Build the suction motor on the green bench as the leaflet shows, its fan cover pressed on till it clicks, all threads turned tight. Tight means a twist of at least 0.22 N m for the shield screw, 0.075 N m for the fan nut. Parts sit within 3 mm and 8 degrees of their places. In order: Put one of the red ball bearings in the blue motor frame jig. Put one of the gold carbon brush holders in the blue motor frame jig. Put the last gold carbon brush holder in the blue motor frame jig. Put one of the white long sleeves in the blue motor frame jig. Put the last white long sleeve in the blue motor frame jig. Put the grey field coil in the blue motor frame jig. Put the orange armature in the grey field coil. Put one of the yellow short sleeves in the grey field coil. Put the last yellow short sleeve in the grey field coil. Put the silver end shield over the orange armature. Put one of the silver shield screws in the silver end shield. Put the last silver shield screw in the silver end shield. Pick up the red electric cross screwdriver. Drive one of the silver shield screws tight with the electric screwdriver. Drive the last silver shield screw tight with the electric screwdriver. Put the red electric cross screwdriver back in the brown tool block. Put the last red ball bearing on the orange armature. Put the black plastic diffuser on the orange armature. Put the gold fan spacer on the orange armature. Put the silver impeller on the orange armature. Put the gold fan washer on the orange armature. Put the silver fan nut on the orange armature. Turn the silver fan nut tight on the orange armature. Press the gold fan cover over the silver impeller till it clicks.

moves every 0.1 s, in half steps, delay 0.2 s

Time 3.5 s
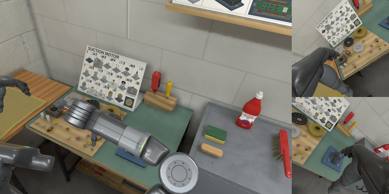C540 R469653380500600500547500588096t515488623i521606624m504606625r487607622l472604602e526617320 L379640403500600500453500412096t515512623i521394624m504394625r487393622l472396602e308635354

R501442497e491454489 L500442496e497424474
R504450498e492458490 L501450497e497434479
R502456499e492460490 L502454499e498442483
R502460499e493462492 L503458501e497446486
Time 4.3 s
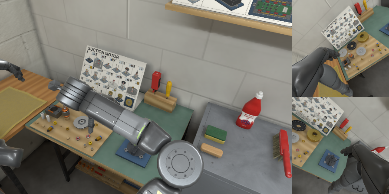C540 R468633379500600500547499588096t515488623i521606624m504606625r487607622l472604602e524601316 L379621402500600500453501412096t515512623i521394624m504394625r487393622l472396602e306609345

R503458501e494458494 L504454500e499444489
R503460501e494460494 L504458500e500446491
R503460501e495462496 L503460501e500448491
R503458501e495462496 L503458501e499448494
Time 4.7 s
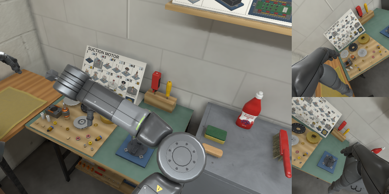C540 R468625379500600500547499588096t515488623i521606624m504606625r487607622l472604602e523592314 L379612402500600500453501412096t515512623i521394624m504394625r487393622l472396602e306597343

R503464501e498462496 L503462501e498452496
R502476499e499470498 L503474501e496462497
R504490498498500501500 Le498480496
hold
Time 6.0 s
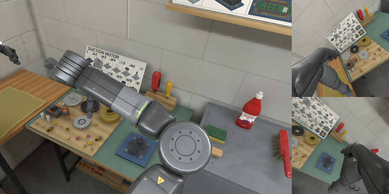C540 R470617380500600500548500588096t515488623i521606624m504606625r487607622l472604602e523583315 L381604404501600501452501412096t515512623i521394624m504394625r487393622l472396602e307584345

B550524462
L501496497 B547522464
B537517472
R502492483503500501500 B523511482
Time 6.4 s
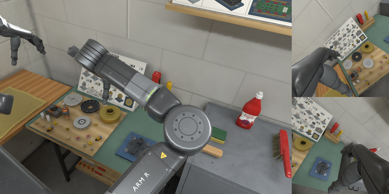C540 R481618398500600499557501582096t515488623i521606624m504606625r487607622l472604602e526583326 L395605431500600499444499417096t515512623i521394624m504394625r487393622l472396602e316583378

B509504492
hold
hold
hold
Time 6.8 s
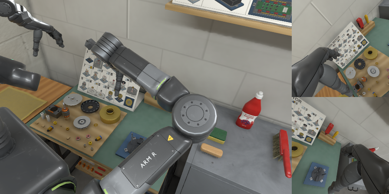C540 R489618407500600500561500579096t515488623i521606624m504606625r487607622l472604602e530583331 L405605445500600499439499421096t515512623i521394624m504394625r487393622l472396602e322583395

hold
hold
hold
R503498496
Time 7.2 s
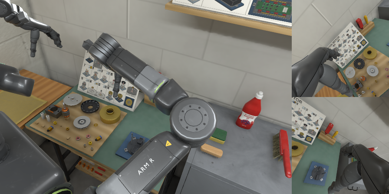C540 R488617405500600500561500579096t515488623i521606624m504606625r487607622l472604602e530583331 L404604443500600500439500421096t515512623i521394624m504394625r487393622l472396602e322583395

hold
hold
hold
hold
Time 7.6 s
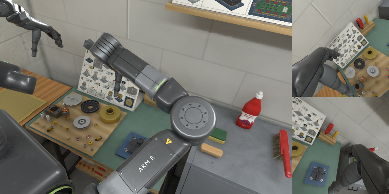C540 R488617405500600500561500579096t515488623i521606624m504606625r487607622l472604602e530583331 L404604444500600500439500421096t515512623i521394624m504394625r487393622l472396602e322583395

Li499500500m500508500r500502501
Li497500500m500530494r500525500l501510505
Li495500500m501553474r501555484l504540505
Li495500500m502551453r502560458l507562484
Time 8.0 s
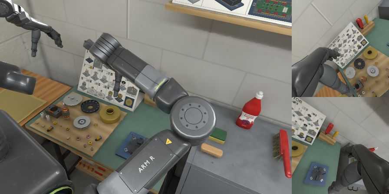C540 R488617406500600500561500579096t515488623i521606624m504606625r487607622l472604602e530583331 L404604444500600500439500421096t515512623i521394624m504395625r487393622l472396602e322583395

Lm502530457r502539446l506552457
Lm501510475r501513462l503525456
Lm500501492l500503475
Lm500501498r501500496l500500493
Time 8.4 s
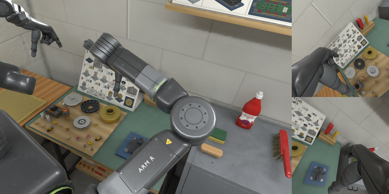C540 R488617405500600500561500579096t515488623i521606624m504606625r487607622l472604602e530583331 L404604443500600500439500421072t515512623i516395624m506455582r489459583l478458588e322583395

Lm500500499l501500498
Ll501500498
Re495488496 Ll501500498
Re489462483
Re480442472 Ll500500499
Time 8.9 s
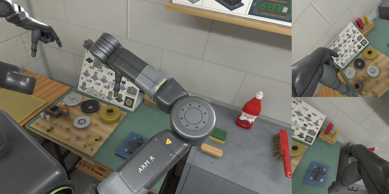C540 R488617405500600500561500579096t515488623i521606624m504606625r487607622l472604602e530583331 L404604443500600500439500421072t515512623i515395624m506456574r490460567l479462562e322583395

Re473432467
Re468434467 Ll500499499
Re463436470
Re459440472 Lt500499500i500504501
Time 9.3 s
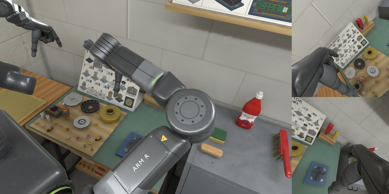C540 R488618405500600500561500579096t515488623i521606624m504606625r487607622l472604602e527574326 L404604443500600500439500421072t515512623i515395624m506456574r491460567l479462561e322583395

R510504497503498501500e476460472 L505508497t500494502i500512502
R520510496506492499500e504488475 L511520494t500489501i500517497
R539522492513484499500e539516467 L520544487t500486501i500514495
R556532490520478498500 L531568481500498500500t500488498i500511488
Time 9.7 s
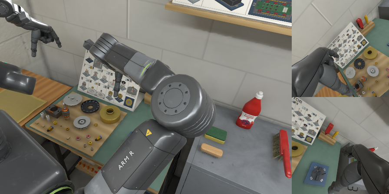C540 R488618405500600501561500579096t515488623i521606624m504606625r487607622l472604602e520562320 L404605443500600500439500421068t515511623i515400625m506456574r491460567l479461560e322583395

R567542488522474499500 L539592476t500491493i501511485
R568544487524472498500 L543602474500498500500t500490487i501511489
R568546487524470498500 L545606473500498500500t500490484i501510494
R568546487524470498500 L543608474t501489488i500502499
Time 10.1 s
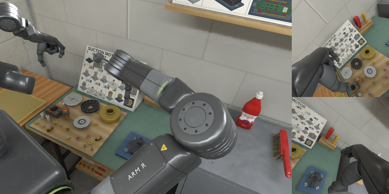C540 R498624404500599512549489586096t515488623i521606624m504606625r487607622l472604602e531568311 L409618440500600500440500420042t515494622i515419613m506456574r491460567l479461560e321587398

R571546488525470500500 L543610474500498500500t501490495i500501500
R571546488525470500500 L543608474500496500500t500494499i501508497m500500499r500499498l500500498
R571546488524472498500e537574431 L545606473t500498499i500503500m501500500r499500500l500500499
R571546488526472497500e526564435 L544606471502498499500t500498499m500501500
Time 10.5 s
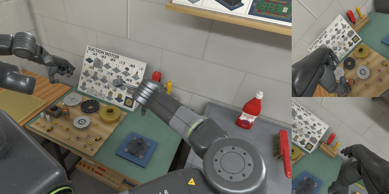C540 R511633403497596528530474592096t515488623i521606624m504606625r487607622l472604602e544582298 L418640435500600500441500420025t516481607i516427608m506456574r491460567l479461560e325586402

R571546488526472497500 L542610472502498499500t500499499i500501500m500500501r500500501
R567544488525470500500 L541608475t501490497i502510496m500500498r500499498l500500499
R563544490525470500500 L541610475500498500500t501499500i500499500m500499500r500499500l500500501
R558540493527472499500e494478501 L539610476
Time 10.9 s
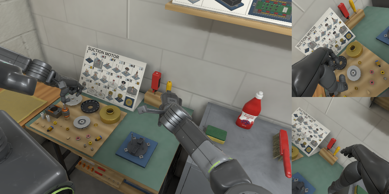C540 R525642401492590543511458590096t515488623i521606624m504606625r487607622l472604602e550596285 L426662430499600500442500418019t516477606i517430607m506457574r490460566l479461559e339582413

R547536495526472497500e497486515 L534612479501496497500m500500501r500500501
R538534495524472498500e504512516 L528614485
R530542493518476499500e511542517 L519610489
R530550493512486500500e514554508 L512604493e602544528
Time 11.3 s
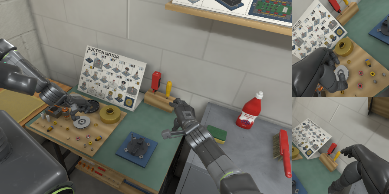C540 R537650400483581556493443582096t515488623i521606624m504606625r487607622l472604602e550595283 L434684425499600500443499418018t517476606i517430607m506456574r490459566l478461560e359590427

R531564494e512558509 L505580497e617502513
R531580494 L502552499e612480500
R523588496500500500500 L498526501e564484496
R511586499 Le532492496
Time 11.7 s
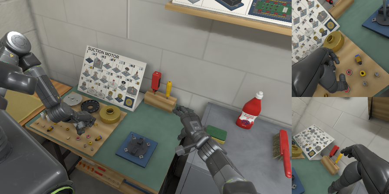C540 R543661399476576560484436575096t515488623i521606624m504606625r487607622l472604602e552604286 L437705423500600500443500417019t517476606i517430607m506456574r490459566l478461560e380599434

R502568499 L496500500
R497544499 L497498499
R497522499e501524502
R497508499e501520493
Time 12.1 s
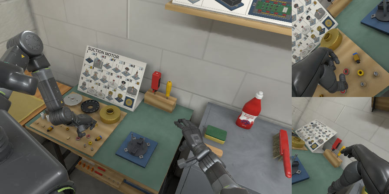C540 R547678399476576560484436575096t515488623i521606624m504606625r487607622l472604602e553614290 L437709423500600500444500417019t517476606i517430607m506456574r490459566l478461560e388597433

hold
hold
hold
hold
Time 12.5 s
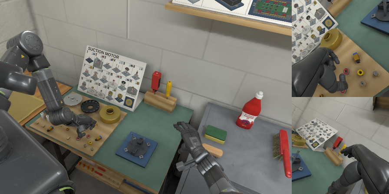C540 R546681399476576560484436575096t515488623i521606624m504606625r487607622l472604602e553618289 L437709423500600500444500417019t517476606i517430607m506456574r490459566l478461560e388597433

hold
hold
R497496499 L497496499
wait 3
L497500499
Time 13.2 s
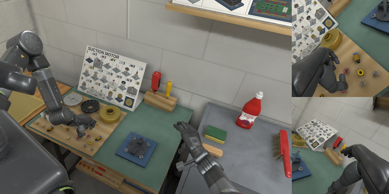C540 R546681399476576560484436575096t515488623i521606624m504606625r487607622l472604602e553618289 L437708423500600500444500417019t517476606i517430607m506456574r490459566l478461560e388597433

L497502499
L496502500
L498500501
hold
hold
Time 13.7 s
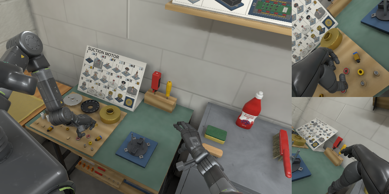C540 R546681399476576560484436575096t515488623i521606624m504606625r487607622l472604602e553618289 L437709423500600500444500417019t517476606i517430607m506456574r490459566l478461560e388597433

hold
L497498499
L494498501
L489496506
R497496499 L483492511497500499500
L479488516e449496498
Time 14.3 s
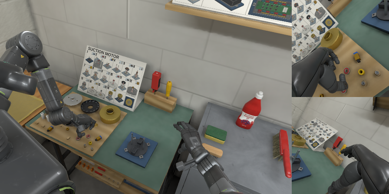C540 R546681399476576560484436575096t515488623i521606624m504606625r487607622l472604602e553618289 L436709424500600500444500417019t517476606i517430607m506456574r490459566l478461560e388597433

L472486520498500496500e430502497
L468486520e416506496
L465484519497502495500e407508489
L465484519496502493500e399516483
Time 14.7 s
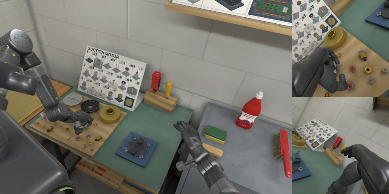C540 R546681399476576560484436575096t515488623i521606624m504606625r487607622l472604602e553618289 L432707427501600499444500417019t517476606i517430607m506456574r490459566l478461560e378597433

R499498498 L465484515497502490500e391522476
L466484512498502488500e387526469
L469484506498504485500e389534461
L474486503500506484500e390546453
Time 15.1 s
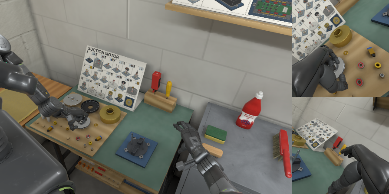C540 R546681399476576560484436575096t515488623i521606624m504606625r487607622l472604602e553618289 L425704431507600496443501418019t517476606i517430607m506456574r490459566l478461560e358599430

L478488498499506482500e398556447
L484486495501506481500e406558442
L489486492505506479500e416560439
L496486489505506479500e428564439
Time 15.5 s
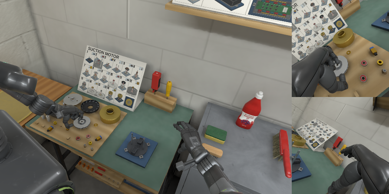C540 R546681399476576560484436575096t515488623i521606624m504606625r487607622l472604602e553618289 L421702431518598495440507420019t517476606i517430607m506456574r490459566l478461560e337608421

L500488488505506479500e439564440
L506486490505506481500e451564440
L506488490506506483500
L509488491507506484500
